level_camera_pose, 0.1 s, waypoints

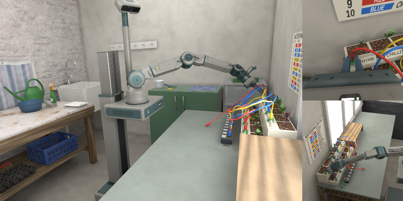R 727 290 1296, 63 64 -44, -57 -1 -82, 13. Base. Camera 472, -1 23 97, 100 6 0
R682573574563564456443499418013 B500500500

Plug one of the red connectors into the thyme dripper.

R682572574563564456443499418000
